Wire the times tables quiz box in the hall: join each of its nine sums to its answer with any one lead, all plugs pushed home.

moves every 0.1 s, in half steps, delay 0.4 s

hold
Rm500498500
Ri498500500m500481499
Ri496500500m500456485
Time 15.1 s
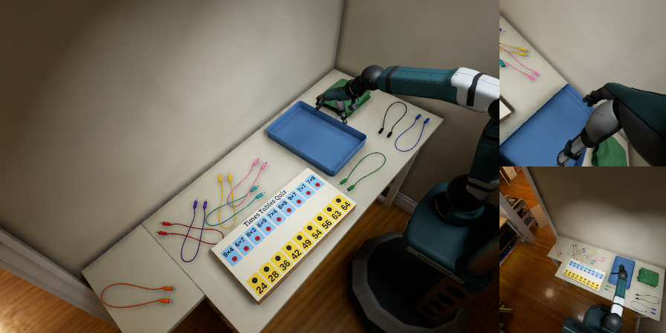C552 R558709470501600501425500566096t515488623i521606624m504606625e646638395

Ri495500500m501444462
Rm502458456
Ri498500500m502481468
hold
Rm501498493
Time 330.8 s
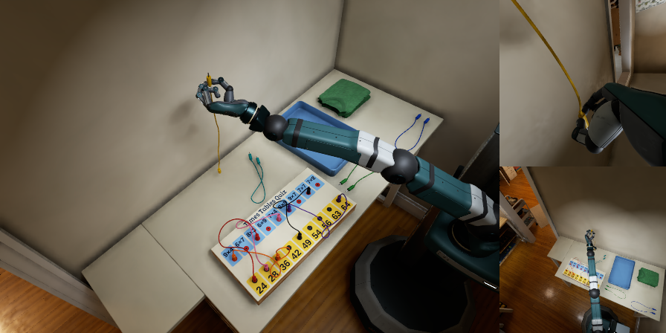C552 R459635436460443572414495449001t518535606i519557608m506545562e588679385

R509572470484488499500
R533564448474482499500
R551552434466478496500t500508497i501490494m500500501
R555548433460476496500t501510496i502489493
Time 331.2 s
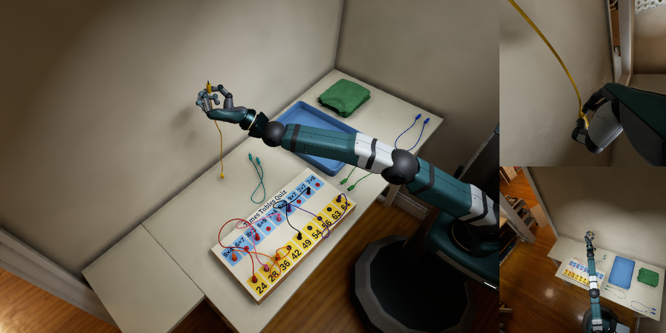C552 R457643435460444572415495448001t518535606i519557608m506545562e588679384

R553546437456476494500t501512494i503487491
R549544440452476494500t501514493i503486490
R543544446448478493500t502515492i502484489
R536544454446480493500t502517491i504483488
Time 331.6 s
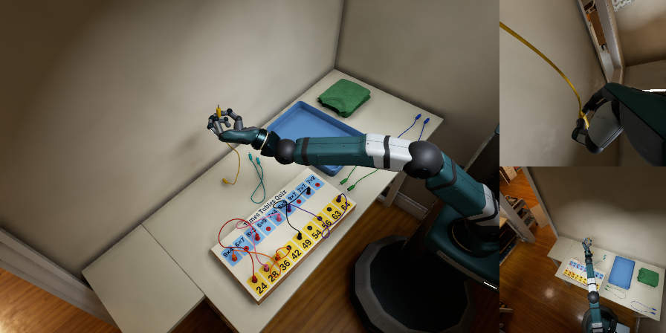C552 R464658424448460576423484439001t518535606i518557608m506545562e597666379

R530542461444482491500
R526542463442484491500
R522542465442486491500
R520542467442488491500t501515492i503484489
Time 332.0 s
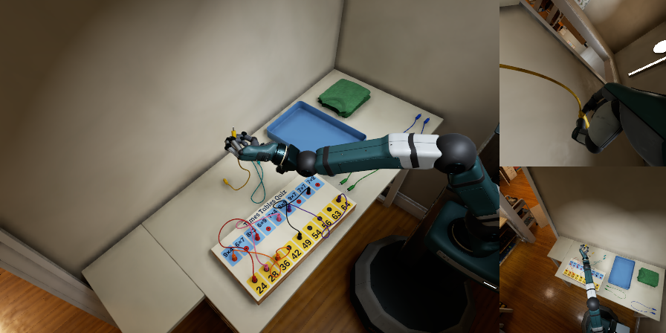C552 R474669410434490574433463435001t518535606i519557608m506545563e609653373

R522542469442490491500t502516492i504484489
R522542469442492491500t501515492
R520544469440494489500t501511495i502488492m500500499
R520544469440496489500t500507498i502491495
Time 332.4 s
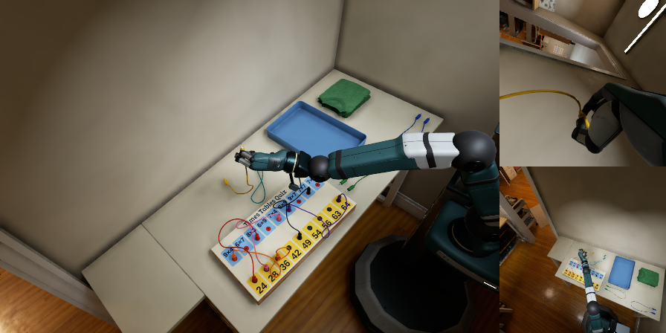C552 R479680402426524563437442448001t518536606i518557608m506545563e617648370

R520546467442498491500
R520546467442500491500t500507497
R520546469440502489500
R519546471442504489500
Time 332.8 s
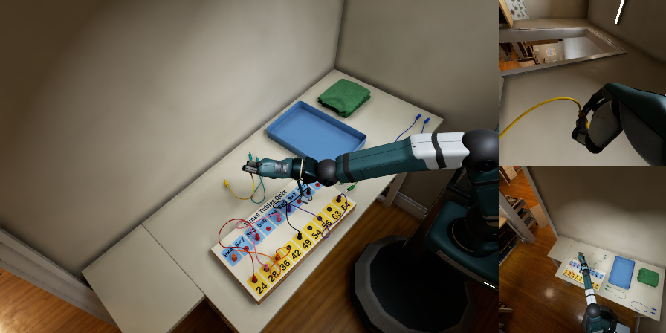C552 R483690394426552542435428475001t518535606i519557608m506545562e621646369

R520546469442506489500
R522544469443508487500
R526540469443510487500
R530538469443512487500
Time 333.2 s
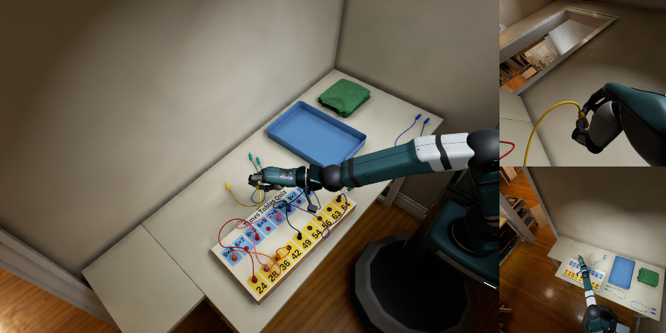C552 R488701386430570514431428508002t518535607i519557608m506545562e623645368

R532534468445514487500
R536532468445516487500
R538532470445518485500
R538532468447518485500
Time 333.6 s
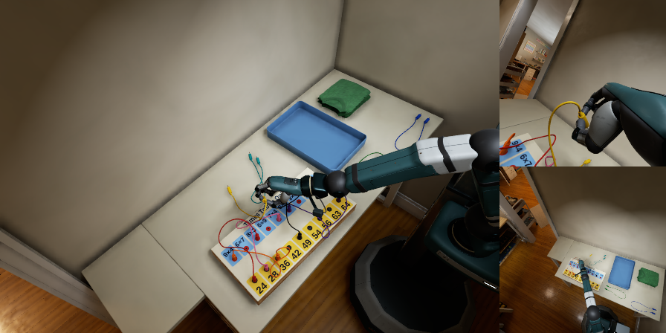C552 R493711379436575486427445541002t518535607i519557608m506545562e624644367

R538548468451518486500t501509496i501490494m500500501
R533566472457518488500t501508496i501491494
R519582483472512493500
R508590490488504495500
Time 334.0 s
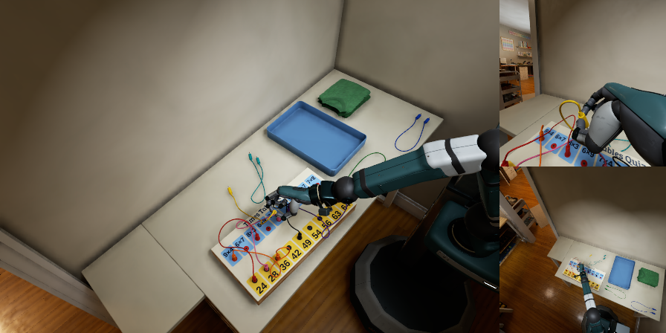C552 R501718371440570462430475567002t518535607i519557608m506545562e628643366

R502574496
R502546498
R502520500
R500506500
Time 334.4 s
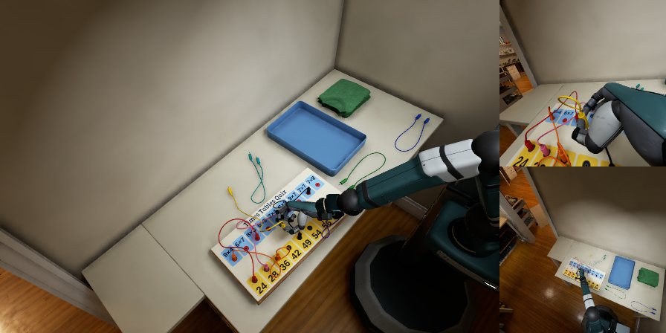C552 R507733366440563451437499577002t518535606i518557608m506545563e626644365

hold
hold
hold
hold
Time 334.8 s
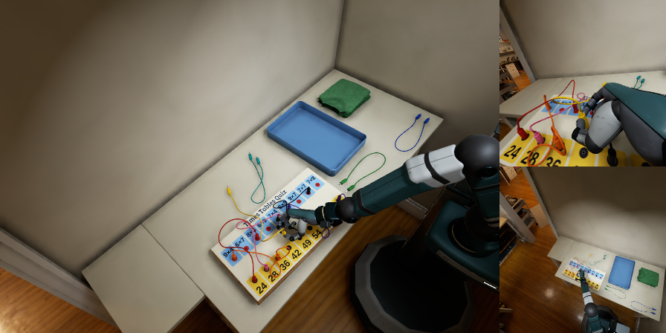C552 R507742365440563451437500577002t518535606i518557608m506545563e619647365

R504506496498500504500
R509514488494502510500
R515528481489502519500
R519536475487502523500
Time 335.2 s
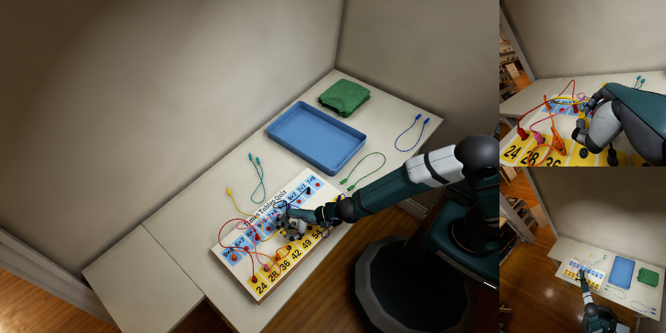C552 R507742365440563451436500577002t518535606i518557608m506545563e619647365

R515530481491500516500t501510495i502490495
R509522488t501512494i502489494
R504516494t502514492i503487492
R502512498t502516491i503485491
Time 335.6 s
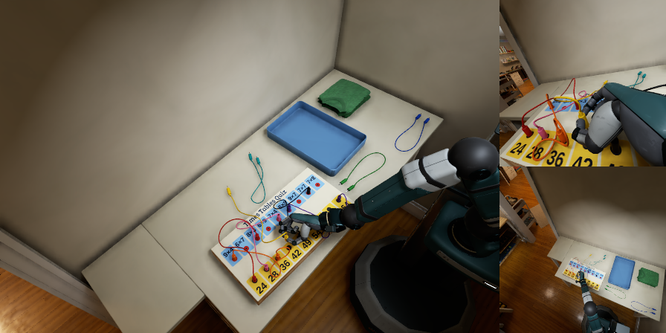C552 R509746362433554448438498578002t518535606i518557608m506545563e616648365

R502510500t502517490i504484489
R500508500t502518490i504483489
R500506498
hold
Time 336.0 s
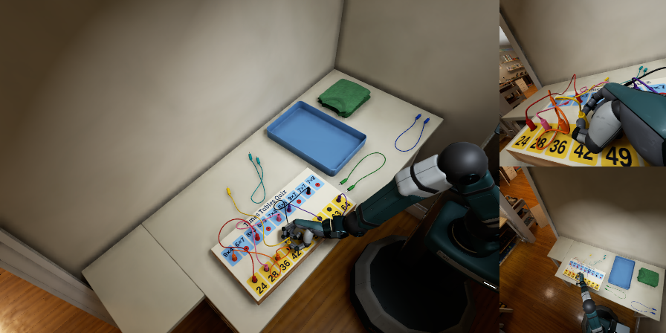C552 R511750360431550447437497578001t518535606i518557608m507545563e611651364

hold
R500500498
R500496498
R498498498500500504500
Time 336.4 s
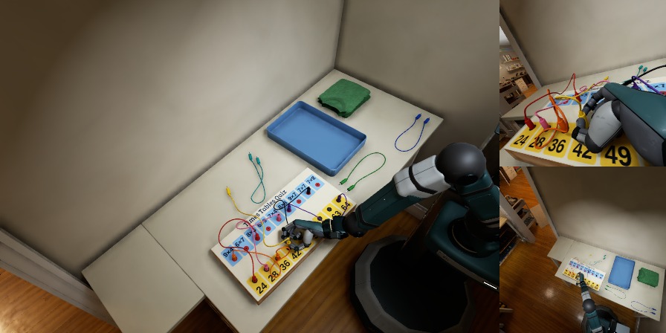C552 R511750360431550447437497578000t518536606i518557608m507545563e610652364

R498502498502500508500
R498506498
R498506498
R500506498500500502500
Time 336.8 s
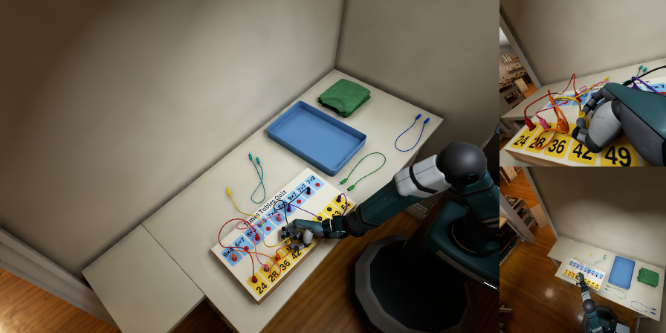C552 R511750360431549447438497578000t518536606i518557608m507545563e611652364

hold
hold
R500500498
R500496496
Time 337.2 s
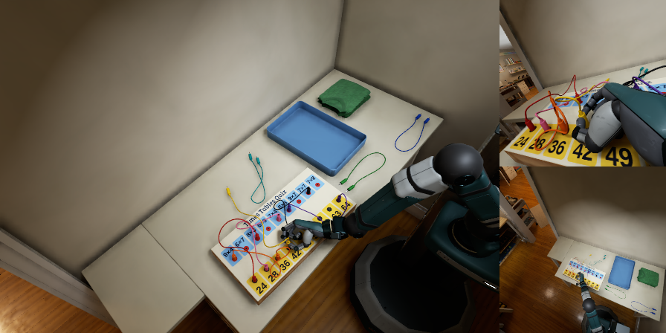C552 R510750360430548447437494578000t518536606i518557608m507545563e609653365

R502498496498500504500
R504502496496500510500
R504508496
R502508498
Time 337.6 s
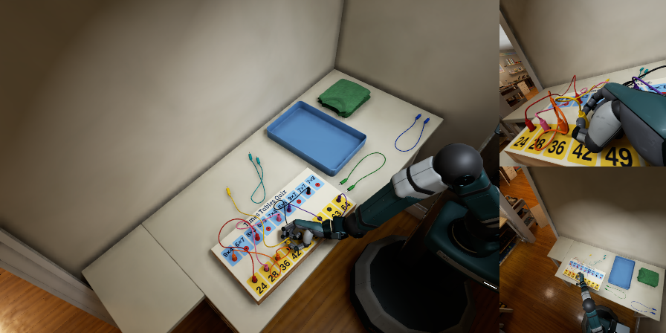C552 R510750360430548447437494578000t518536606i518557608m507545563e609653365

hold
hold
R500500498498500500500
R500494498
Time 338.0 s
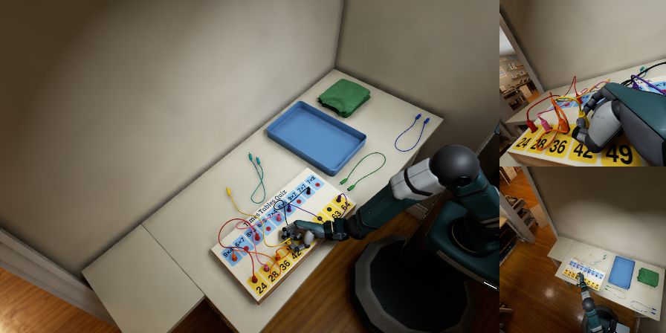C552 R511750360428544447438493578000t518536606i518557608m507545563e608654364

R502496498498500500500
R506502498498500498500t501516491i503484490
R504506500t501512494i503488493m500500499
R502506500t500507496i501491495
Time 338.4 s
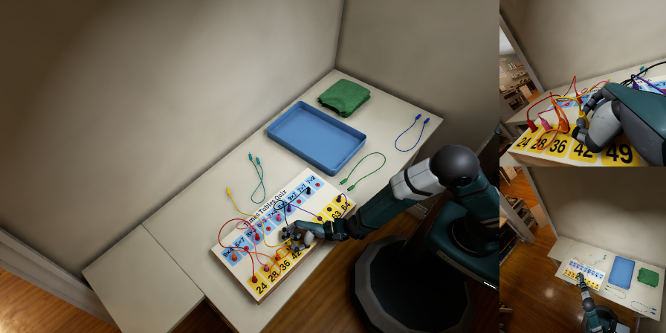C552 R511750360428544447438493578000t518536606i518557608m507545563e608654364

Rt501509495i500489494
Rt501511494i500488493
Rt502514493i503486492
Rt502515492i503485491
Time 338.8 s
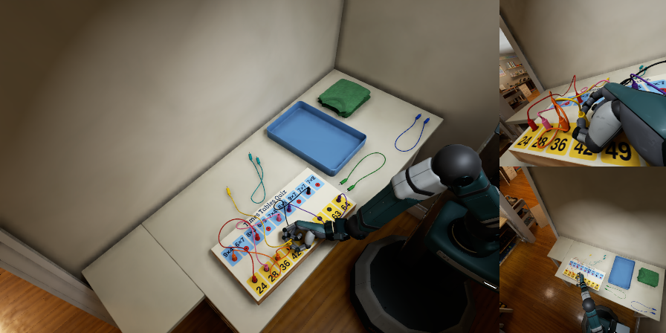C552 R511750359428544446438494578000t518536606i521557608m507546563e608653364

Rt502517490i502483489
Rt503518490
R500502500500500496500
R498502500500500492500t503518490
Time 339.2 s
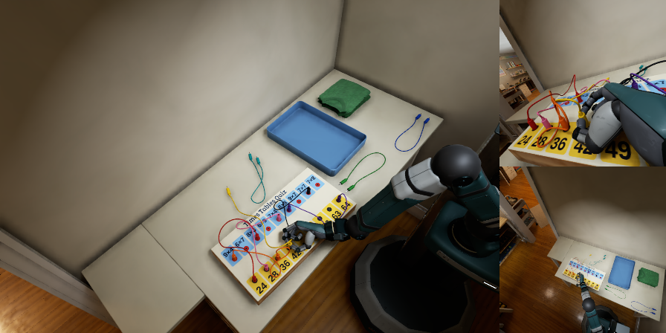C552 R511751359428545446438494578001t517536606i520557608m507546562e608653364

R498502500501500488500
R496502500501500482500
R496502500503498482500
R500502502503498488500
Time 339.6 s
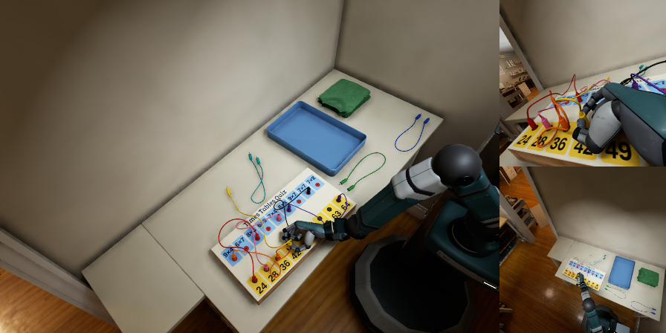C552 R511751359430546446438496578000t517536606i519557608m507546562e608653364

R502504504502500492500
R504504504504498492500
R504504502509496488500
R502502500513492485500
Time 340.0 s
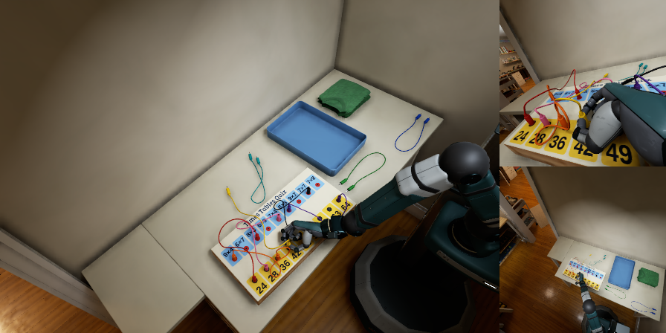C552 R511751359436555446437502577000t517536606i519557608m507546562e611651364

R502504500517490483500
R502500502515490483500
R504500502511492487500
R504500502506496492500
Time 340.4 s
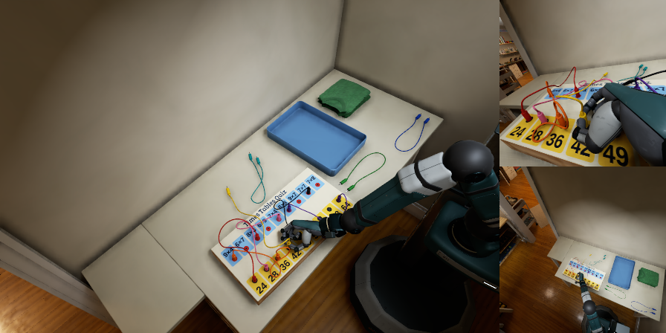C552 R511752360441562448435503576000t518536606i519557608m507545562e613650364

R502502502504498496500
R502502502
hold
hold
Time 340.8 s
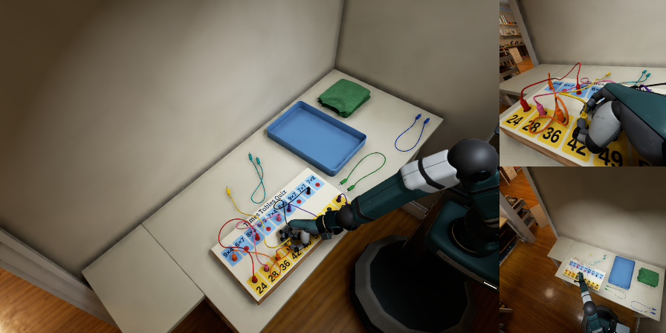C552 R511752360451572450431503572000t517536606i519557609m507545562e615649364

R502502500502498498500
R502502498504496498500
R500502498508494498500
R500506498510492496500
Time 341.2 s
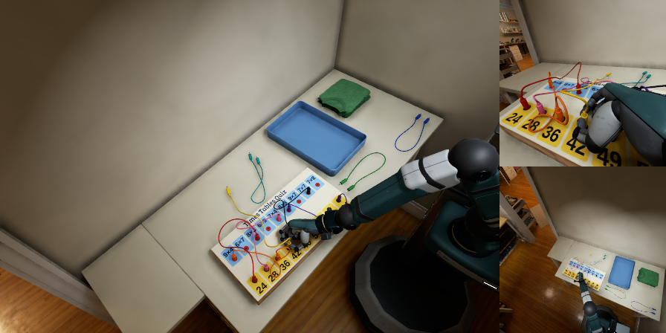C552 R511752360452573451430503572000t518536606i519557609m507545562e615648364

R502512498
R502518498502498498500
R504524500
R506526502t501514493
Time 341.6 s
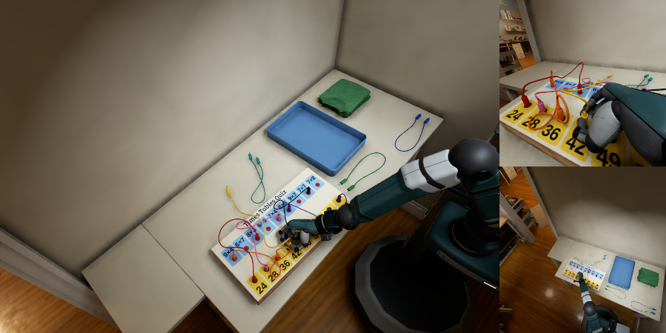C552 R511752360455576453428500569000t518537605i519557609m507545562e616648364

R510520504
R510518504t500514492i503487491
hold
R510516504i503486491
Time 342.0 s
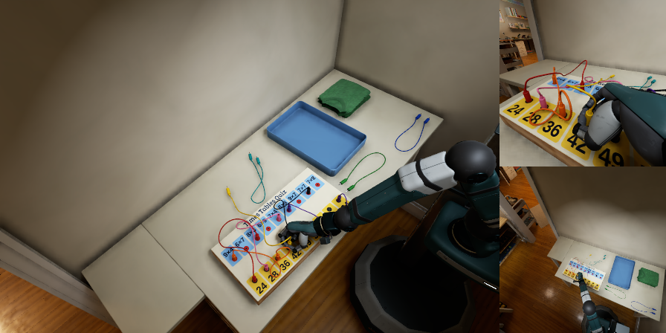C552 R511755359457577453426499567000t520541603i520552606m507546562e614649364

R510516504m500500501
hold
hold
Rt500516491i503486490
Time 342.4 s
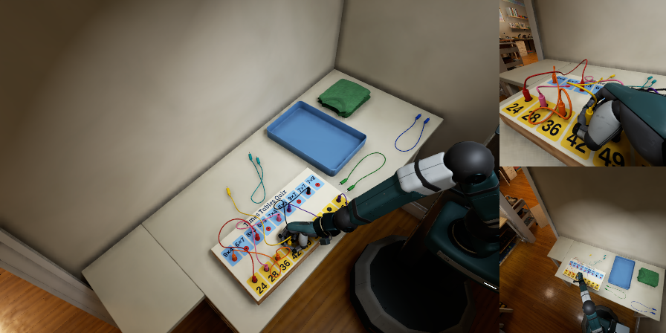C552 R511755359457577454426499567000t520541604i519552606m507545562e613650364

hold
R508514498
R504508498t499510495i502492494m500499502
R500500496498500500500t497499501i499504499m500498507
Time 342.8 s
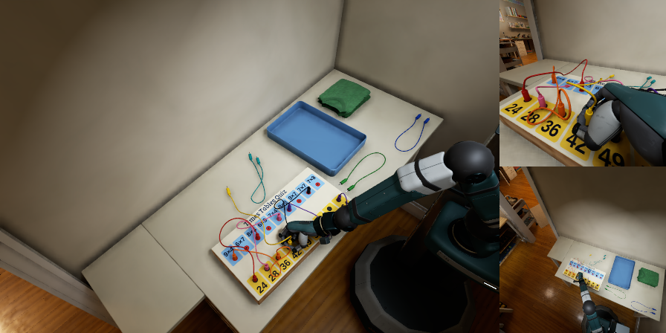C552 R511755360457578454426499567000t521541604i519551606m507545563e613650364

R500498496t497491503i498512501m500499506
Rt496489503i498513501m500499509
R502496498496502502500t496490502i498512501m500500507
R502492498t497494500i499504500m500499504
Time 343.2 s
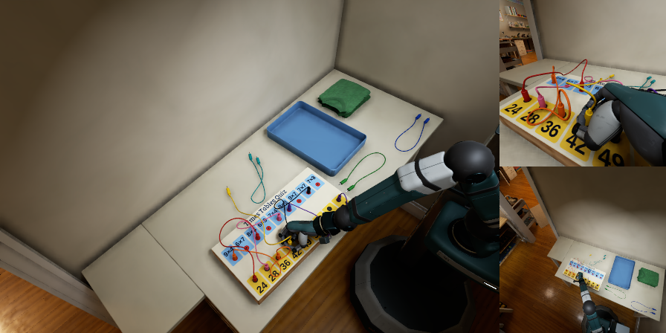C552 R511755360457578454426499567000t521540605i519550607m507545564e613650364

R506488502496504504500t499499499m500500502
R508486504496504504500t501506499i501495500
R506488504496504504500t501506499
R504492506496504502500i501495500
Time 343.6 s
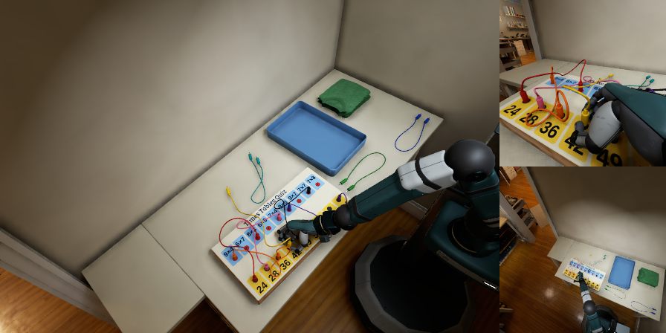C552 R511755360456577453427500568010t517529608i517565608m507543574e614650364

Ri500495500
R500498502i500495500
Rt500500498i500497498m500500499
Rt501507495i502492495m500500497
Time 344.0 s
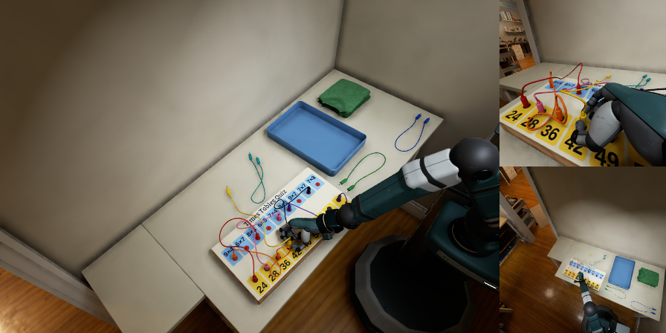C552 R512752361453574452429500570004t517533607i518561608m507543575e616648364

Rt502514491i503487491
Rt502516491i503486491m500500497
Rt502518491i503483490m500500497
Rt502518490m500500497
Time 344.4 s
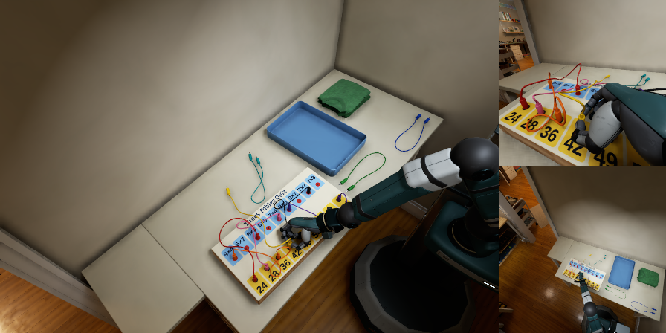C552 R512752361453574452429500571003t517533606i518558608m507543574e617648364

Rm500500497
R500500500502498498500i503483488m500500497
R500502500
R500506498502498496500m500500497
